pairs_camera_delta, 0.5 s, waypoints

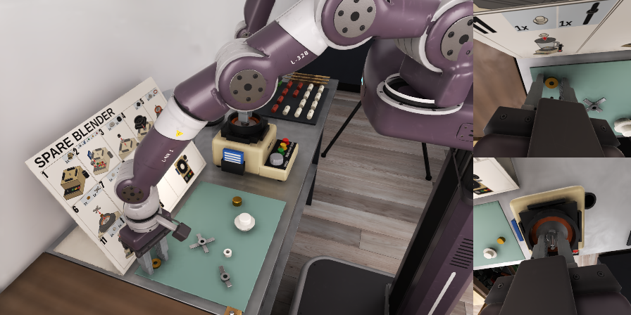R 25 -122 986, -1 81 59, 35 -55 76, 22. L -177 224 745, 2 81 58, 59 -48 65, 33. Base. Camera 632, -1 -81 -58

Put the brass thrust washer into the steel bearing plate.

R: position x=+0 y=+0 z=+0 rotation rx=-0.1 ry=+0.2 rz=-0.5 | L: position x=+0 y=-2 z=-1 grip=-33 | base forward=+0 left=+0 turn_left=+0.0
